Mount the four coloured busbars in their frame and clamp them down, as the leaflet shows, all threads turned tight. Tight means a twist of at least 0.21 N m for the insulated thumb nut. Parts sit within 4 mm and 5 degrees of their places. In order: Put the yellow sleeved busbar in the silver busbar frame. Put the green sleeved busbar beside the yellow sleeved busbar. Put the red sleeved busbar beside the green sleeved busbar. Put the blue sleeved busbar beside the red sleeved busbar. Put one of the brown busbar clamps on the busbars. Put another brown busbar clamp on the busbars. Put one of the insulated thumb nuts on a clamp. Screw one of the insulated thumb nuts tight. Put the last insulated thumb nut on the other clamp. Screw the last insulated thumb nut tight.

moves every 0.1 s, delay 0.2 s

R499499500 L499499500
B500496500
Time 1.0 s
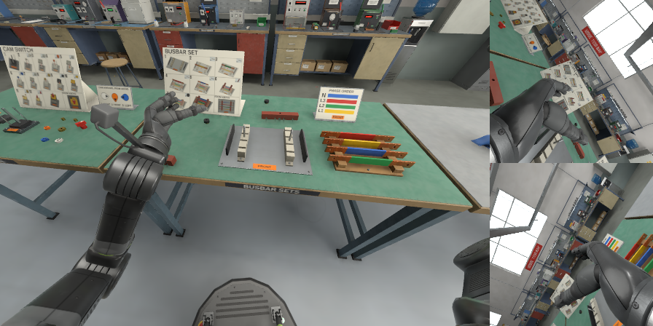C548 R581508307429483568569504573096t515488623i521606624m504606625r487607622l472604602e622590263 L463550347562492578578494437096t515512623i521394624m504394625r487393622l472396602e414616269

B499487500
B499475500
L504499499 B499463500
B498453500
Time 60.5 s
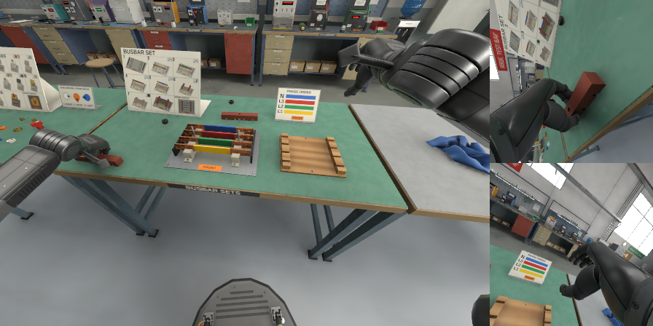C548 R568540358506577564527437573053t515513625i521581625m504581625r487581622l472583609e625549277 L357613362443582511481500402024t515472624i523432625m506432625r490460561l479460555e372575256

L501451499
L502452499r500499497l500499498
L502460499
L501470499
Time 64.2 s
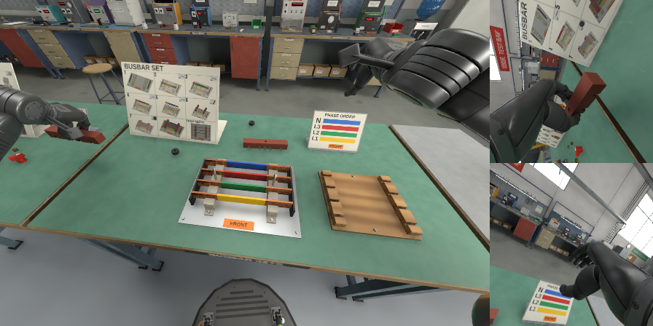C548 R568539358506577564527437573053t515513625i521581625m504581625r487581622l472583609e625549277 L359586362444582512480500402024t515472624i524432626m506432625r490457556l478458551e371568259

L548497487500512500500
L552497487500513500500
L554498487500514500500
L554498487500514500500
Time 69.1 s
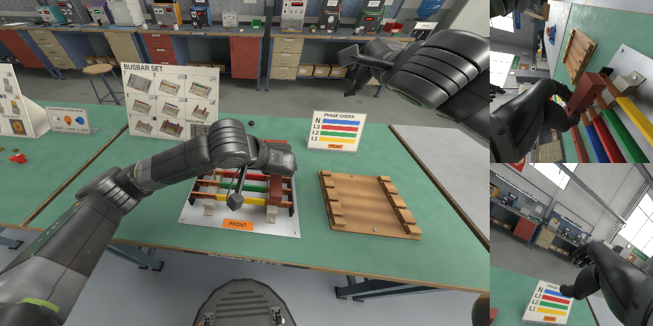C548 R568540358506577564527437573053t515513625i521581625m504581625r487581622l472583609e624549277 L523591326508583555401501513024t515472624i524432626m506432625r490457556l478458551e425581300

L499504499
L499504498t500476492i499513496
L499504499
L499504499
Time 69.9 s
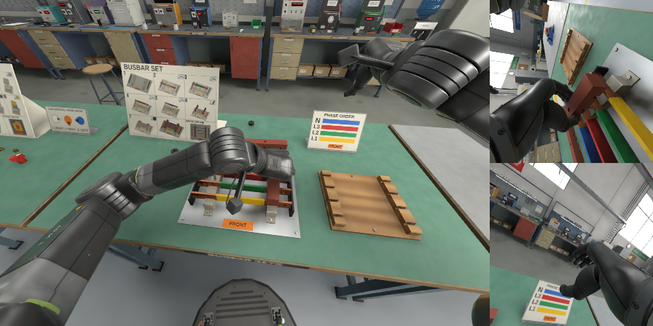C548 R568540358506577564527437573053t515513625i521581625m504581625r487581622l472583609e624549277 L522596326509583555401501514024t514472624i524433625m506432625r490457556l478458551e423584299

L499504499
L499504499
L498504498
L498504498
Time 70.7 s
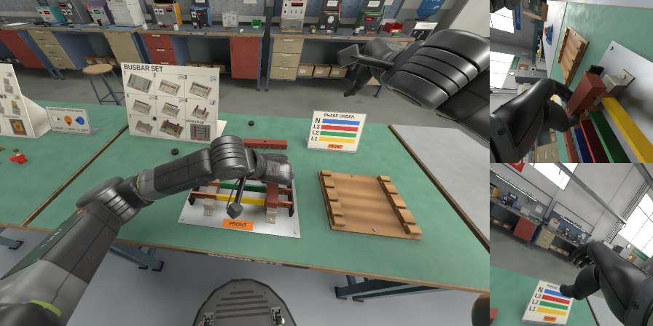C548 R568540358506577564527437573053t515513625i521581625m504581625r487581622l472583609e624549277 L523600326509583555401502513024t513472624i524433625m506432625r490457556l478458551e423587298

hold
L499499500t505475491
hold
hold
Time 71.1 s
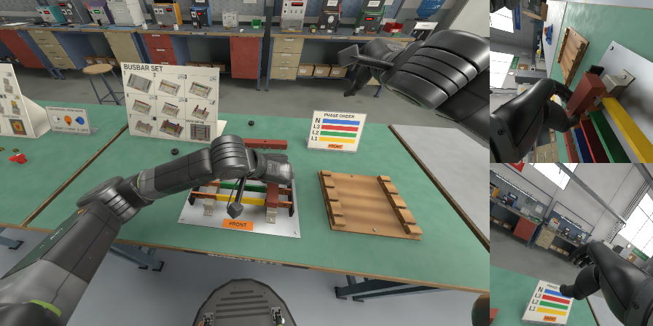C548 R568540358506577564527437573053t515513625i521581625m504581625r487581622l472583609e624549277 L523600326509583555401501513024t514472624i524433625m506432625r490457556l478458551e423587298

hold
L499495498501497499500
L499492498502495498500
hold
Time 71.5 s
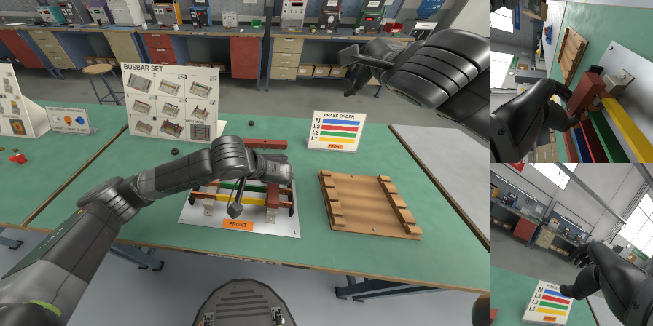C548 R568540358506577564527437573053t515513625i521581625m504581625r487581622l472583609e624549277 L522599326508583555401502512024t515472624i524433625m506432625r490457556l478458551e423587298

hold
L499498499501500500500
hold
hold
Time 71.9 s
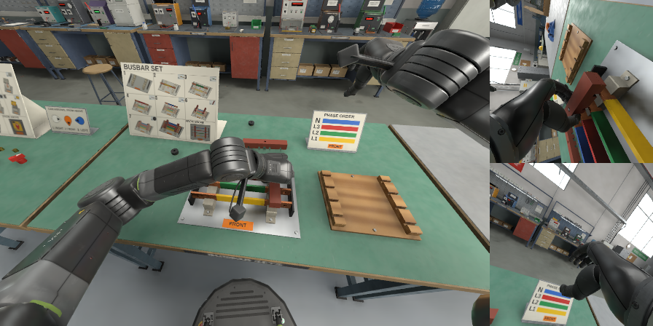C548 R568540358506577564527437573053t515513625i521581625m504581625r487581622l472583609e624549277 L522598326507582557400503509024t515472624i524432625m506432625r490457556l478458551e423587298

hold
L499500499500502500500
L499502500499504501500
L499504499
L499504499
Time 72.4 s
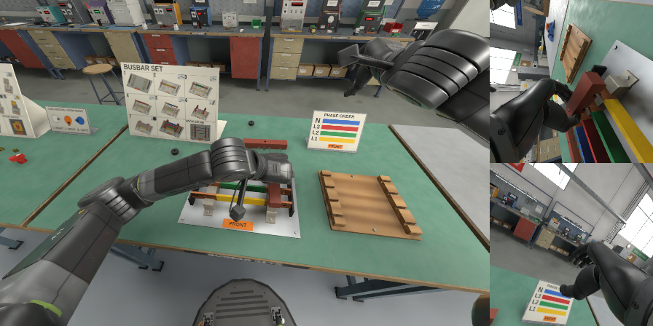C548 R568540358506577564527437573053t515513625i521581625m504581625r487581622l472583609e624549277 L523599326508582557401502511024t516472624i524433625m506432625r490457556l478458551e423587298

L499504498
L499504499
L499504499
L499504499
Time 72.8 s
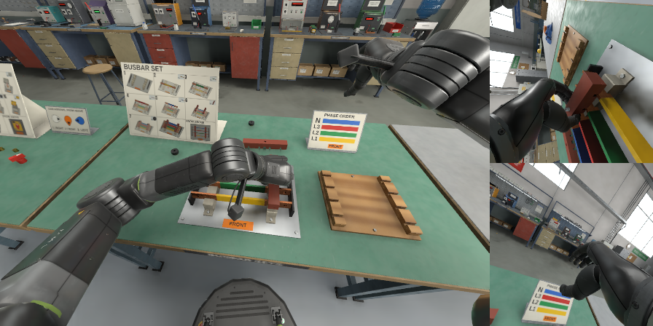C548 R568540358506577564527437573053t515513625i521581625m504581625r487581622l472583609e624549277 L523601326508582556401501513024t516472624i524433625m506432625r490457556l478458551e423588297

L499502498
hold
hold
L499500499t502482495i498510498m499509497
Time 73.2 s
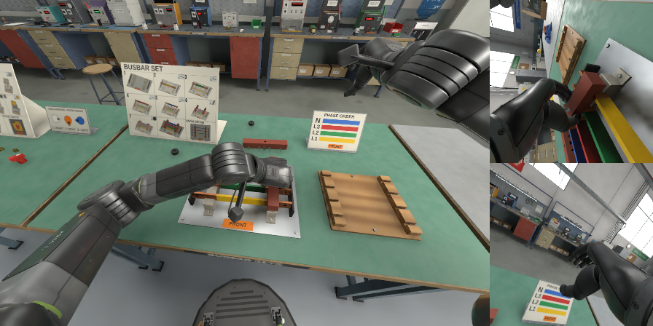C548 R568540358506577564527437573053t515513625i521581625m504581625r487581622l472583609e624549277 L523603326508582556401502513024t515472624i524433625m506432625r490457556l478458551e423589296

L499500499500501500500t500495499i500503499m500503499
Lt500501500i500499500m500499500
Lt500501500i500498500m500499500
Lt500501500i500498500m500498500
Lt500502500i500498500m500498500
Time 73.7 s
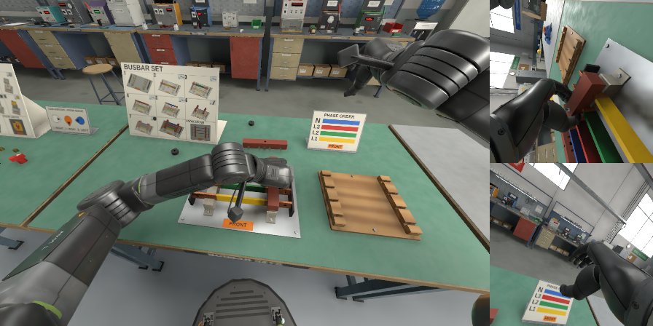C548 R568540358506577564527437573053t515513625i521581625m504581625r487581622l472583609e624549277 L523603326509582556401501513029t515474624i524430625m506430625r490457556l478458551e423589297

Lt501507500i500494500m500494500r500501502l500501501
Lt500509500i500494500m500493500
Lt500506500i500496500m500496500r500502506l501502505
Lr500501504l501501504
hold
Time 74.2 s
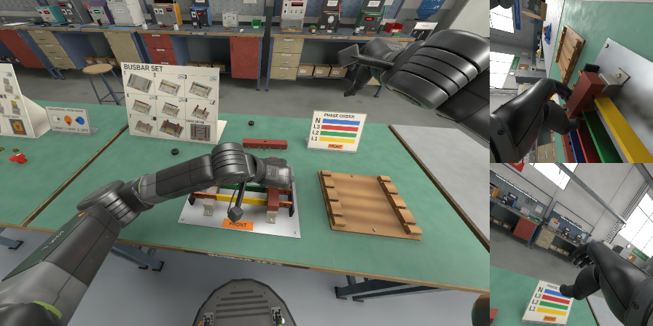C548 R568540358506577564527437573053t515513625i521581625m504581625r487581622l472583609e624549277 L523603326509582556401501513043t515482625i524424625m506424625r490458559l478460553e422589297

Lr500500502l500500502
Lr500500502
Li499500500r500500502l500500502
Lr500500502
Lr500500502l501500502
Rt500496500i501505501m500502500r500499499
Rt500489501i501512502m501509501r501483494l502492500
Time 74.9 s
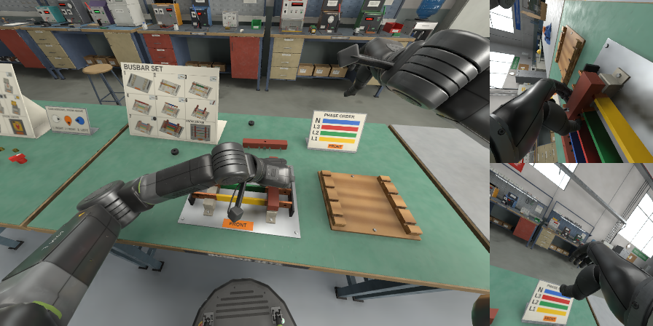C548 R568540358506577564527437573053t515513625i521581625m504581625r487581622l472583609e624549277 L523603326509582556401501513043t515482624i523424625m506424625r490459565l478461559e422589297

Rt500481500i502520500m501517501r502463474l504473493 Lr500501501
Rt501480498i502519498m502521500r502462456l507456470
Rt501486498m502517499r502476455l505466456
Rl502483461
Rt500497499r501499490l500499478
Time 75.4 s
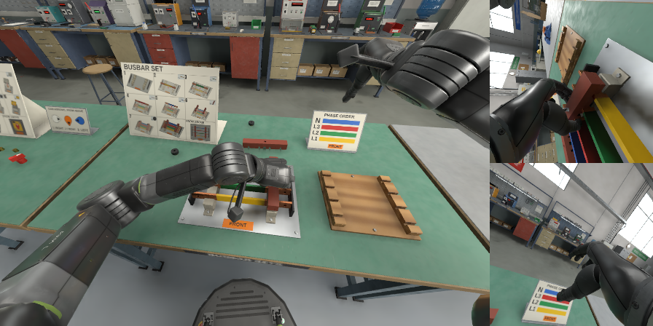C548 R568540358506577564527437573093t515493624i523602625m505601626r489542587l478545592e624549277 L523603326509582556401501513043t515482624i523424625m506424625r490460566l479461559e422589297

Ri500501500
R497500500499500499500t500502501i500499501m500497500r500501496l501501497 L500496499
R491507504496500497500t500502501 L499484499
R484514508494500495500t500504501i500495501m500497500r500501497 L497471499t500501500i500499500m500499500
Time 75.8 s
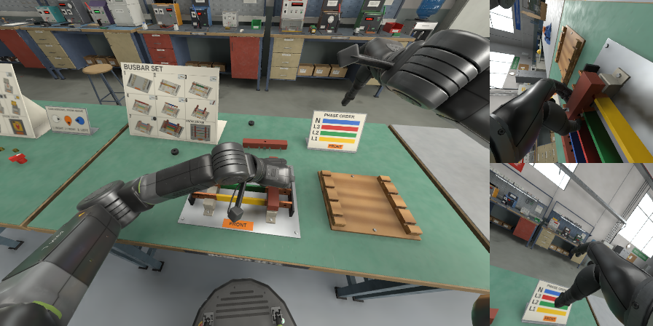C548 R568540358506577564527437573096t515488623i523606624m507607626r490539570l478539561e624549278 L523603326509582556401501513043t515482624i523424625m506424625r490460566l479461559e423589297

R481518510492500494500t500506502i500497501m499500500l500500499 L490459500500499500500
R481519510491500493500t500511502i500496501m500498500r500500498l500500498 L480455500500499501500t500502500i500498500m500498500
R480518510491500493500t500504500i500497500m500496500r499500500l500499500 L467459500501499502500t500502500m500498500
R480518510492500493500i500496500r500500501 L457467500501498503500t500503500i500497500m500497500
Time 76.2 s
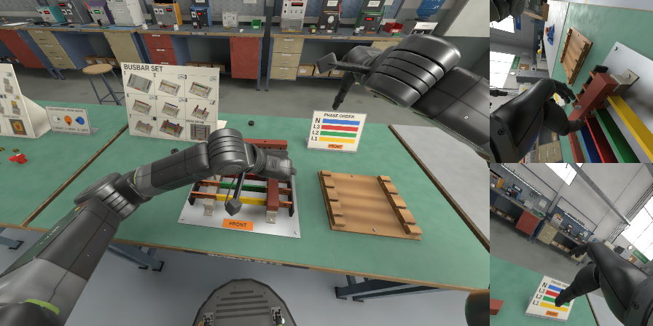C548 R562547362512582555523443579094t515493625i523602625m506604626r490540566l479539560e617549286 L520590326508583556401501513044t515483624i523424625m506424625r490460566l479461559e421580300

R480519510492500493500t500499499i501497499m500496499r500500501l500500501 L451472500501498503500t500503500
R480519510491500493500i501496500m500496500 L449475501501498503500i500497500m500498500
R480519511491500493500i500496500m500495500 L448477501501498503500t500503500i500497500m500497500
R481519511492500493500t500502499i500495500m500494500 L448477501501498503500
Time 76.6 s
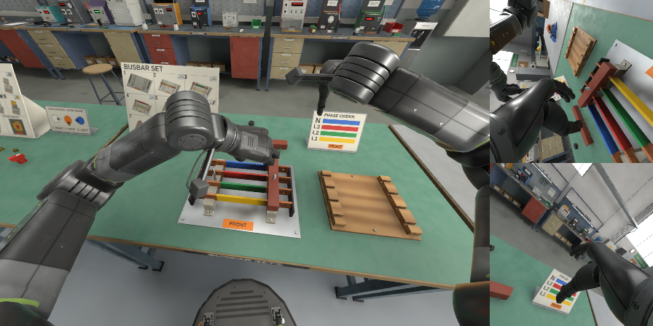C548 R554556366521587544517452586085t515497626i524596625m506599625r490540566l479539560e609549295 L502576327504582558401497510050t515486624i523421625m506421625r490460566l479461559e407572297

R481519510492500493500t500504500i500496500m500495500 L449477501501498503500t500504500i500497500m500496500
R481519510491500494500t500505500i500496500m500495500e477496515 L449477501501497503500m500498500
R481520511491500493500t500505500i500496500m500495500e476491514 L449477501501497503500t500504500i500496500m500496500
R481519511492500493500t500504500i500495500m500495500e475488513 L449476501501498503500m500498500
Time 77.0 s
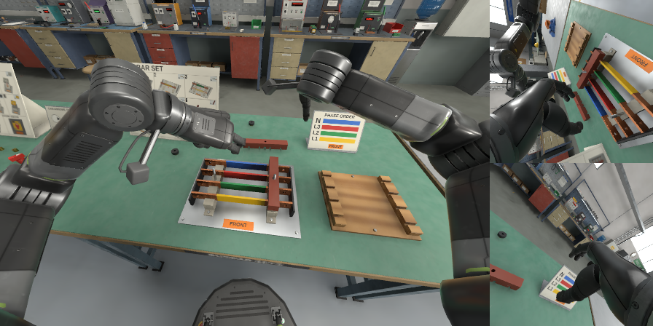C548 R547565371530590532513463592077t515500625i524591625m506592625r490540566l479539560e599549302 L480567327499581559401493507057t515489625i523418625m506417625r490460566l479461559e392566288

R481519510492500494500t500504500i500496500m500495500e473493513 L449476501501498503500t500504500i500496500m500496500
R482519511492500494500t499504500i500495500m500495500 L450477501501498504500
R482519511491499493500t500504500i500496500m500495500 L450477501501498504500t500504500i500496500m500496500
R482520511491499493500t500504500i500495500m500495500 L450477502501497503500m500497500
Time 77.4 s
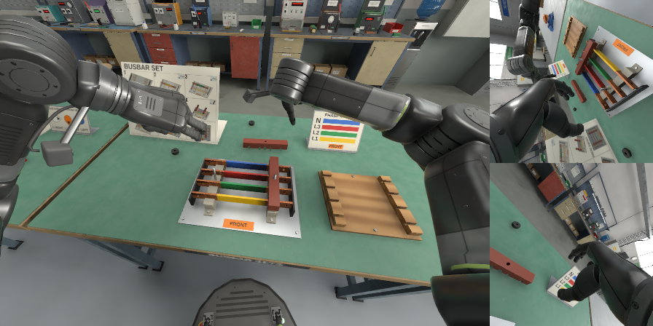C548 R539574375539590520510474596066t515505625i524586625m506586625r490540566l479539560e587546308 L457557328494579560401489504064t515493625i523413626m506414625r490460566l479461559e381561277

R482520510492500494500t500504500i500496500m500496500 L450477501501497503500t501504500i500496500m500496500
R482520510492500494500t500504500i500495500m500495500 L452477501501498503500i500497500m500497500
R482520511492500494500t500504500i500496500m500496500 L456478501501498503500t500503500i500497500m500497500
R482522511492500494500t500504500i500495500m500495500 L461481501501498503500t500503500i500497500m500497500
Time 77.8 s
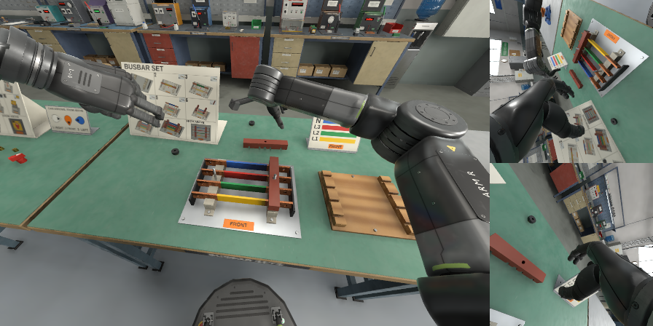C548 R532583380548587508508486599056t515509625i524580625m506581625r490540566l479539560e574547312 L435547329488578561401485500072t515497625i523409626m506409625r490460566l479461559e375557269

R484526510493500494500t500504500 L471486500i500498500
R488528507494499495500t500504500 L482490500501499502500
R494525504497499497500t500504500 L492494499
R499518501499500499500t500502500i500499500m500499500
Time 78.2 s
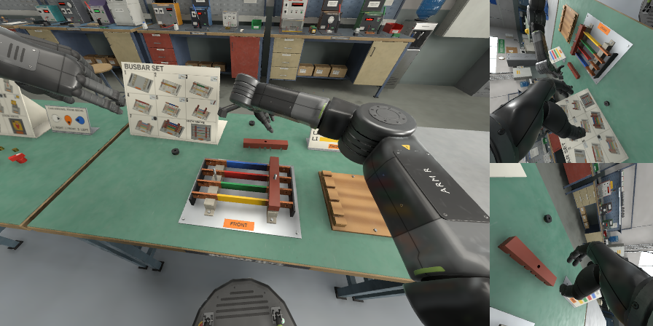C548 R524593385556583498507498600046t515514625i524575626m506576625r490540566l479539560e559551314 L420541330485577562402482499079t515500625i524406626m506406625r490460566l479461559e373555265

R501509499t500507499i500496499m500496499r500500498l500500498
Rt500502500i500500499m500499500r500501500l501500500
R500499499i500501500m500501500
Rr500500501l500500501
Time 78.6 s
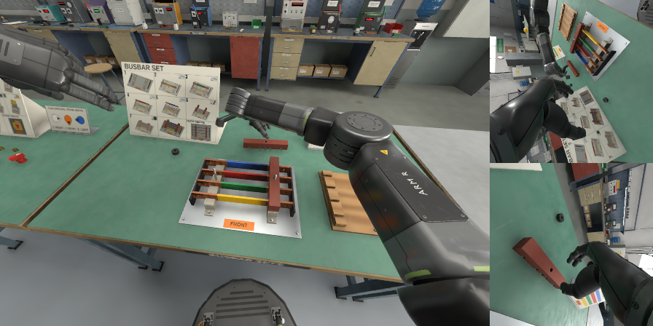C548 R523600385557582496507500600039t515519624i524573625m506573625r490540565l478539559e557554314 L418540330484577562402481498079t515500625i524406626m506406625r490460566l479461559e373554265

hold
hold
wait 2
L503498499
L504498499
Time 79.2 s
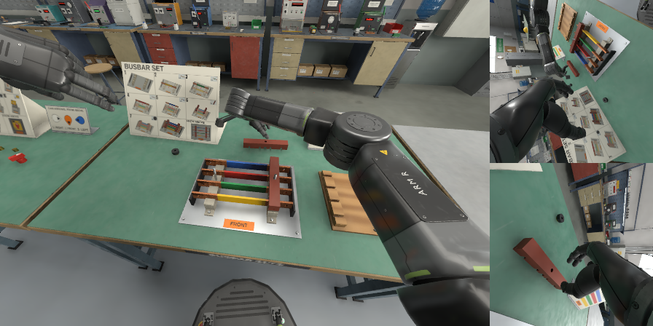C548 R523600385557582496507500600041t515519625i524575625m506575625r490540566l478539560e557554314 L418540330484577562402481498079t515500625i524406626m506406625r490460566l479461559e373554265

hold
L502499499
hold
hold
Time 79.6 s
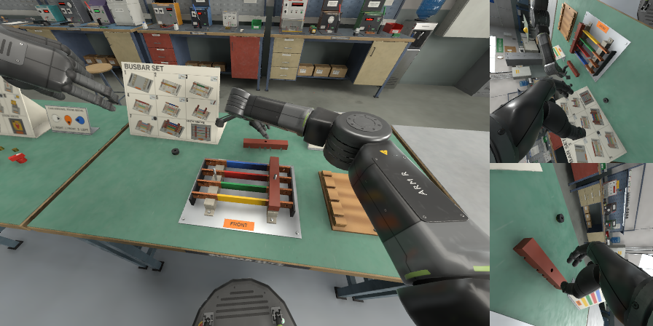C548 R523600385557582496507500600041t515519625i524575625m506575625r490540566l478539560e557554314 L419540330484577562402481498079t515500625i524406626m506406625r490460566l479461559e373554265

R501509499
R502520499
R502526499
R501525499t500504500i500497500m500498500
R501522498t500506500i500495500m500495500
